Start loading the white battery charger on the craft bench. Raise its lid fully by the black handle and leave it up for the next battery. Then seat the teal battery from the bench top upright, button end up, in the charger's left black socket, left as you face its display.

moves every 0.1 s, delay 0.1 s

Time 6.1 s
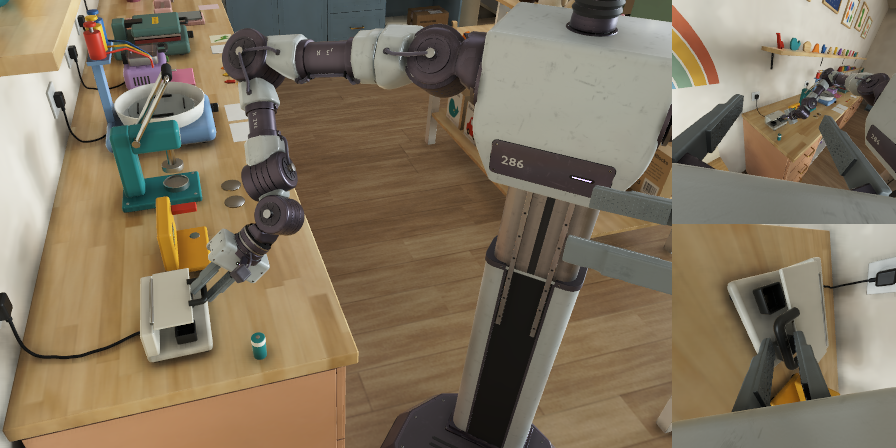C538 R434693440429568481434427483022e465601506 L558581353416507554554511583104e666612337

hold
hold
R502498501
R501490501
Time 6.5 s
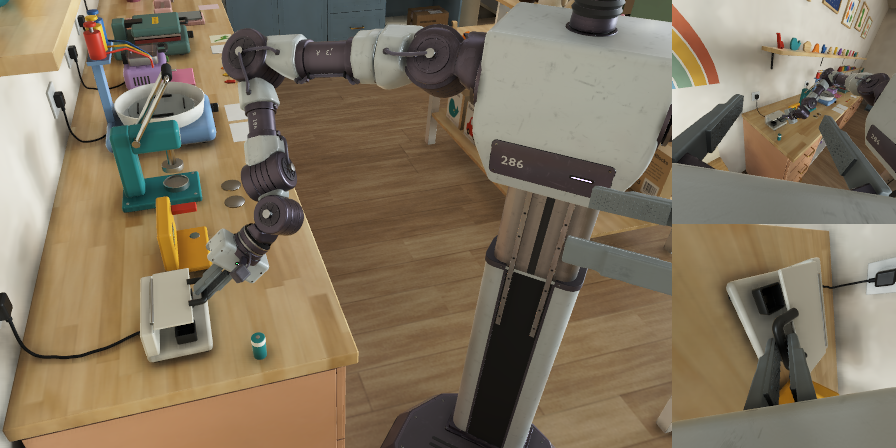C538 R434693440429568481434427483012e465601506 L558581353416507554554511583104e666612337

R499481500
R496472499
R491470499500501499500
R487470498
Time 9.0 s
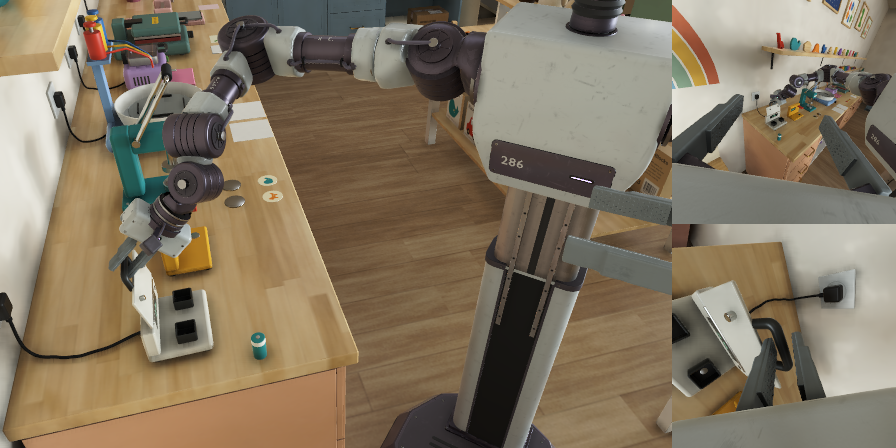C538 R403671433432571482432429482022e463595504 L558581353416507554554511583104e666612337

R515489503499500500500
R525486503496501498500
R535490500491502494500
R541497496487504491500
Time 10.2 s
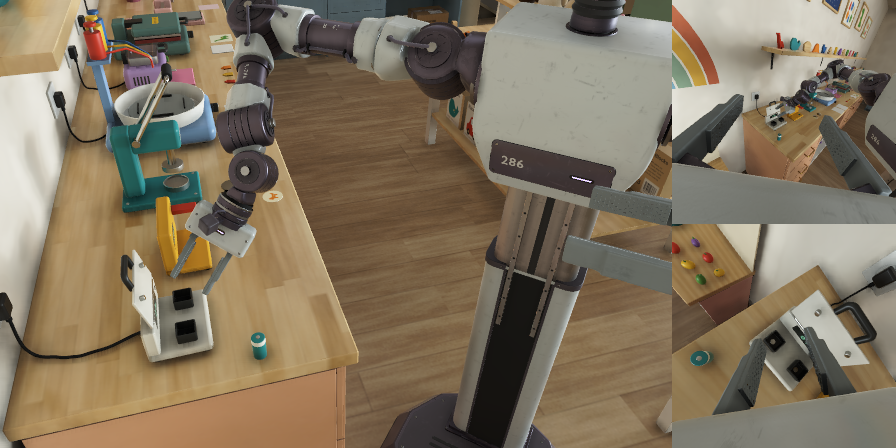C538 R439676426450574455414455522059e467587513 L558581353416507554554511583104e666612337

R534520491483505489500
R533521491482505488500
R532521491482504489500
R531521491483504489500
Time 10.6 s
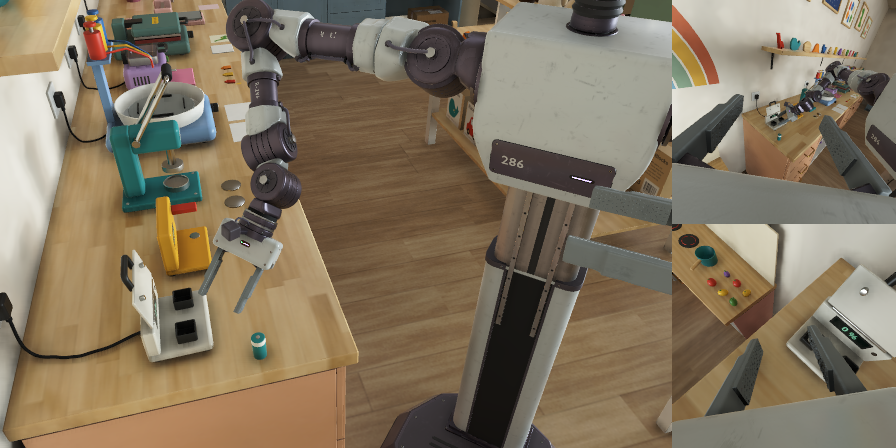C538 R450682423456570444410473535060e467590512 L558581353416507554554511583104e666612337

R530520491484505490500
R525517493486504491500e498530487
R519513495489503494500e499525489
R511506496493502497500
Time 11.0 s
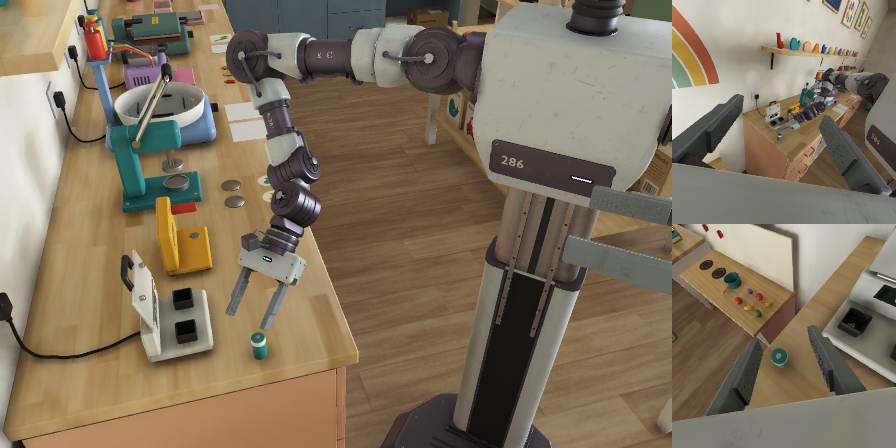C538 R461691420462563432411494544060e466602508 L558581353416507554554511583104e666612337

R507502499497501498500
hold
R501499501
hold
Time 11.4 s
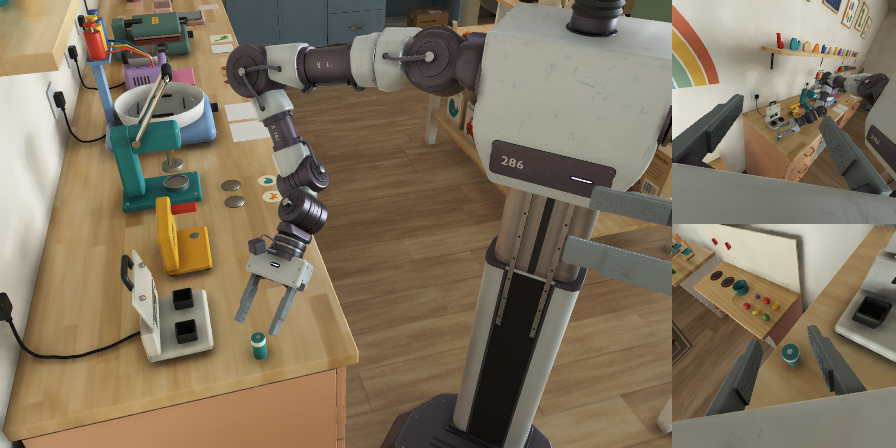C538 R464692418463560429411500546060e466606507 L558581353416507554554511583104e666612337

hold
hold
R501499501
R502499501
hold
R502499501
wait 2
R500508499
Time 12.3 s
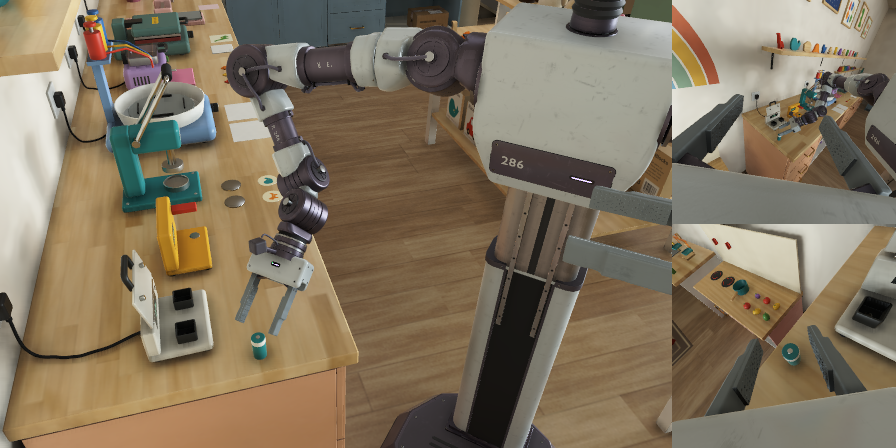C538 R464692419463560429411500546060e466606507 L558581353416507554554511583104e666612337

R498517498500501500486
R498525497
R498525497
R500521498
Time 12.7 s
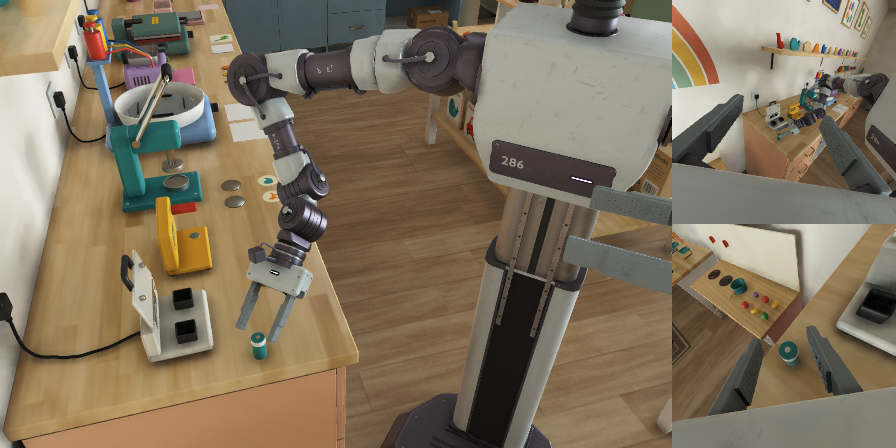C538 R463699418463560429412500547049e466612504 L558581352416507554554511583104e666612337

R500514500
R501507501
hold
hold
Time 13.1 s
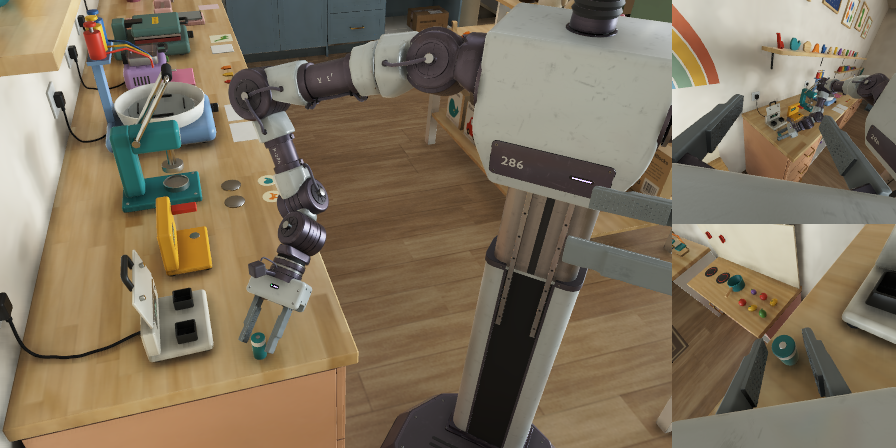C538 R463705417463560429412500547046e467615502 L558581353416507554554511583104e666612337

R501499500500500500460
R501499500500500500460
R501499500500500500460
R501499501500500500463
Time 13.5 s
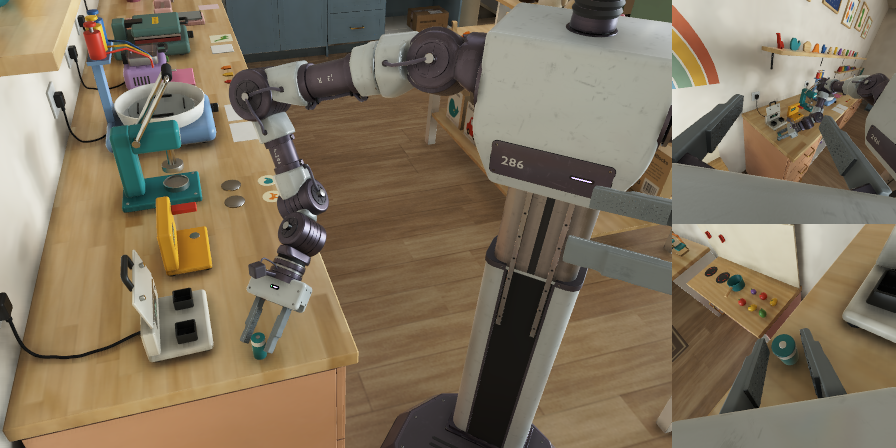C538 R463705417463560429412500547038e467615502 L558581353416507554554511583104e666612337

hold
hold
hold
hold
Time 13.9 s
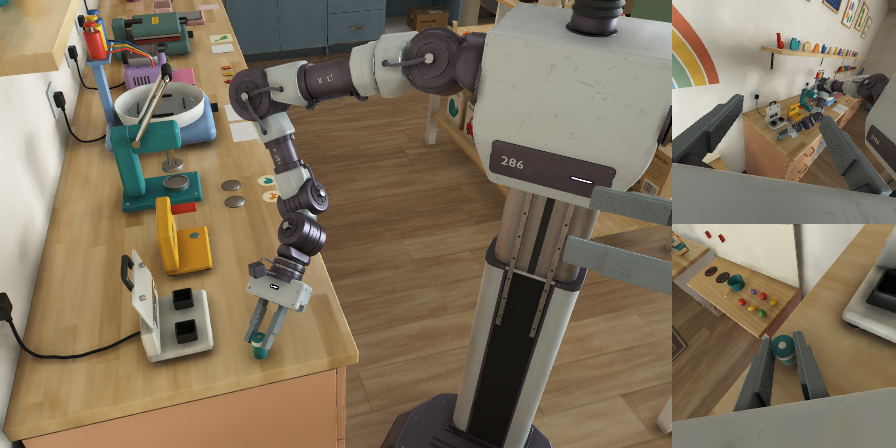C538 R463705417463560429412500547025e467615502 L558581353416507554554511583104e666612337

R501497500
R499488501
R496476502500502500500
R491461503500503500500
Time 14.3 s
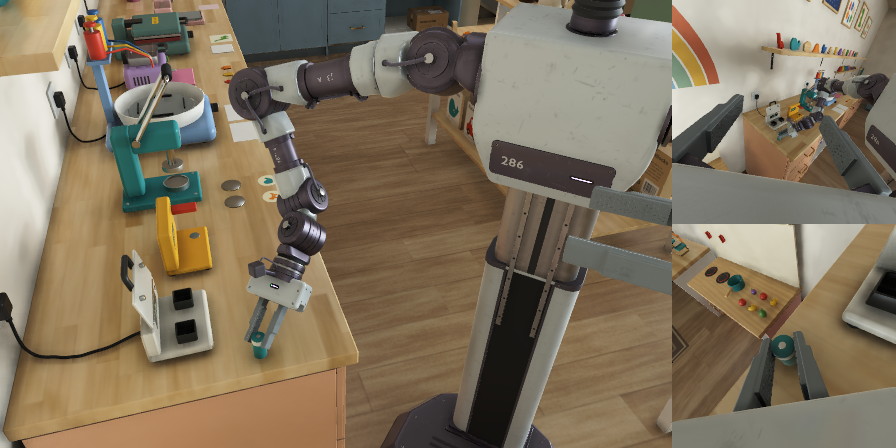C538 R463704417463560429412500547024e466614503 L558581352416507554554511583104e666612337

R485453504499505500500
R472455506499508501500
R459465509500511500500
R447478511500514500500
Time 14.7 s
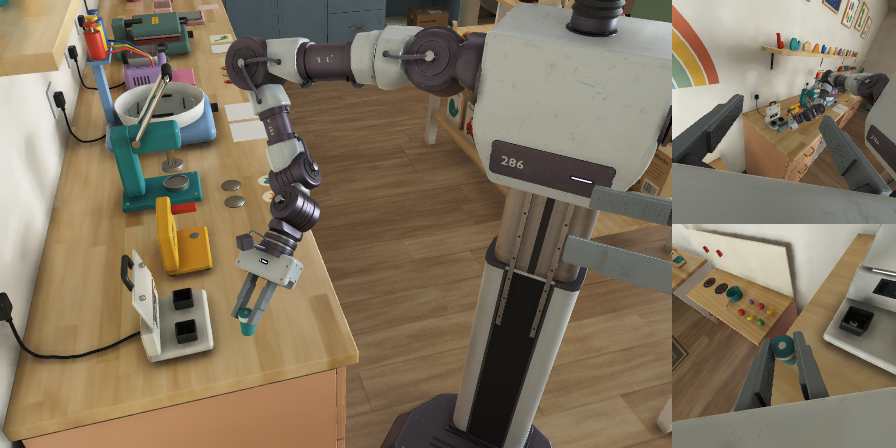C538 R454686419456559433416500554024e466598510 L558581353416507554554511583104e666612337

R442490512500515500500
R445499512500515501500
R453505510500512501500
R471511507500508500500
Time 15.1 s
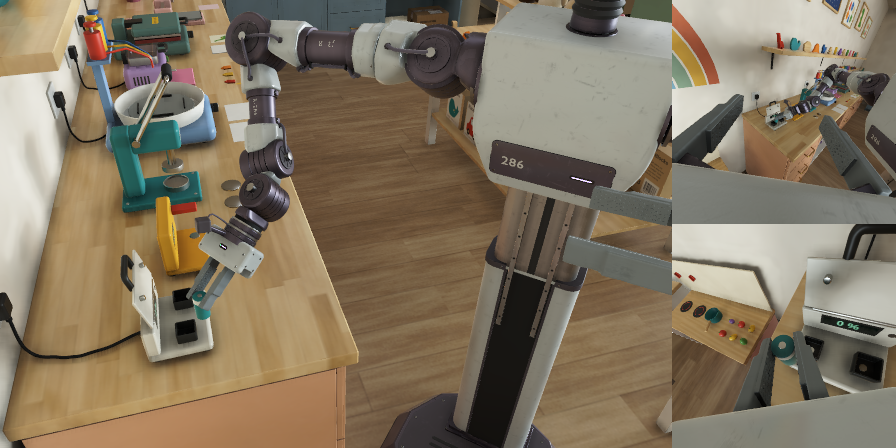C538 R435683423446560441426500568024e466594511 L558581352416507554554511583104e666612337

R487516504500504500500
R499515502
R502511501
hold
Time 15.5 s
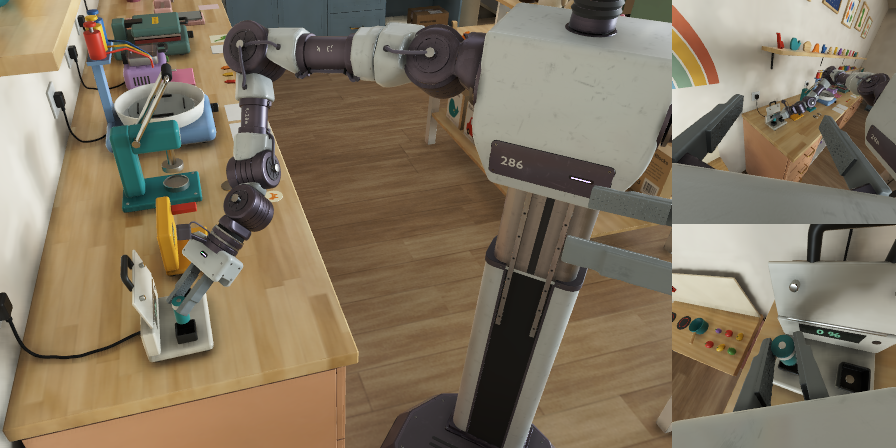C538 R427689425441559445432500573024e465599508 L558581353416507554554511583104e666612337

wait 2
R501499500
hold
R501502500
R502506500
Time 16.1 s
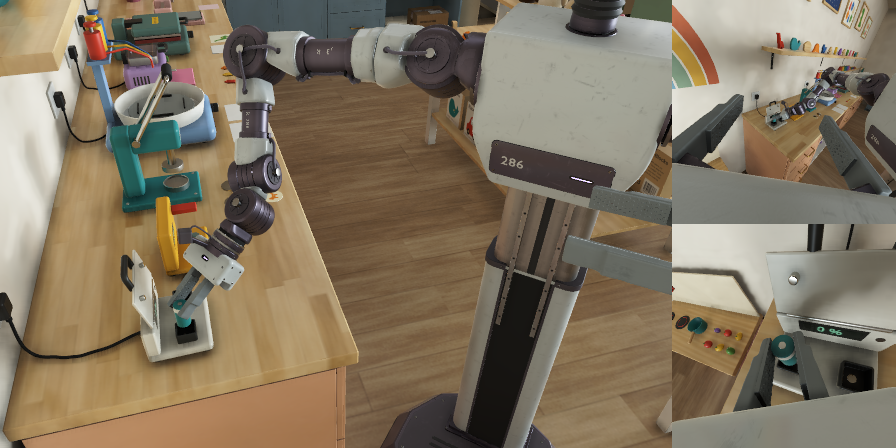C538 R427690425441559445432500573024e465600508 L558581353416507554554511583104e666612337

R502511500
R501514501
R501515501
R501513501
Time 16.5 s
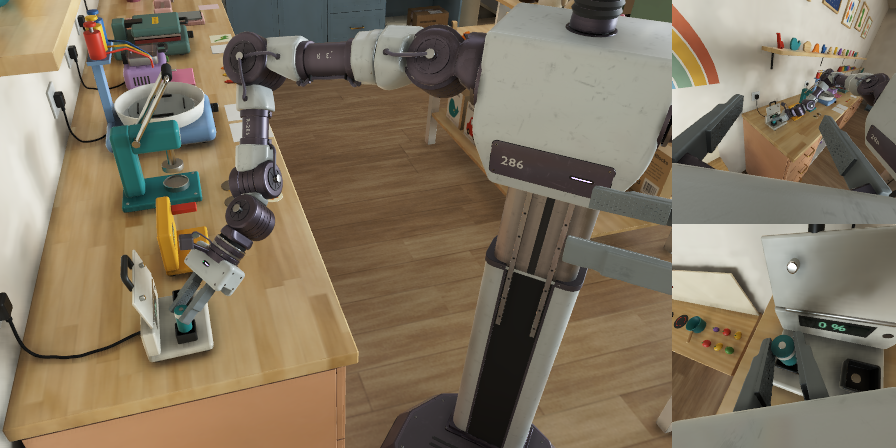C538 R427695425441559445432500573024e465604506 L558581353416507554554511583104e666612337

R501509501
hold
R502501501
hold
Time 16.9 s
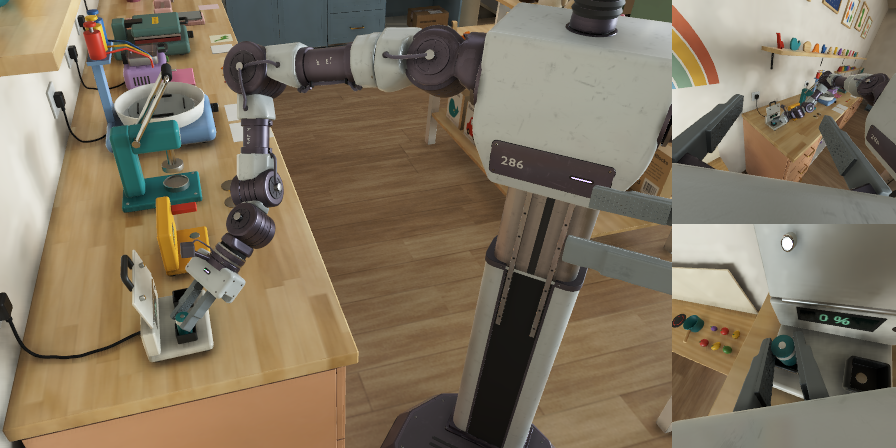C538 R426698425441559445432500573024e465605505 L558581353416507554554511583104e666612337

hold
R502501501501500500519
hold
hold
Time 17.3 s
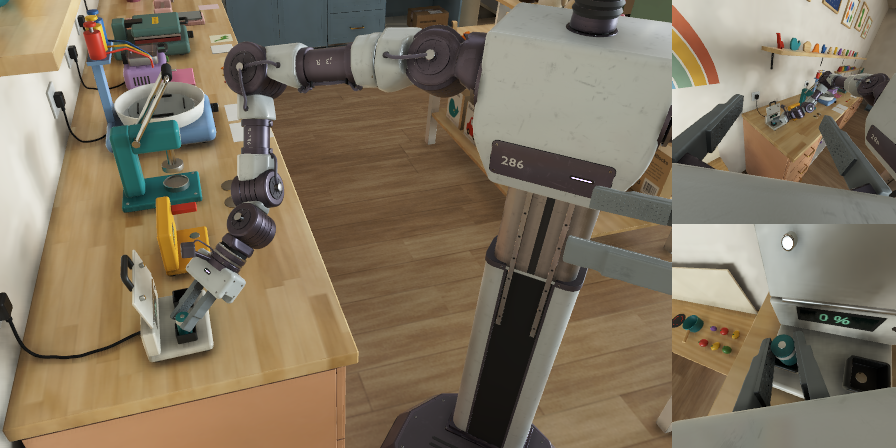C538 R427698425441559445432499573027e465606505 L558581353416507554554511583104e666612337

R501499500
hold
hold
R503495503499500500512
R507489506
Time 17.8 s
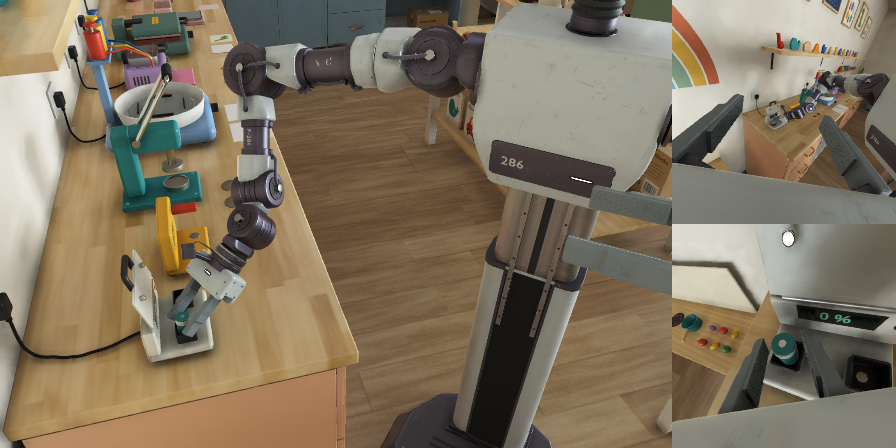C538 R427698425441560445432499573044e465606505 L558581353416507554554511583104e666612337

R512481511
R515472514
R516466515500500500540
R515463513500500500540
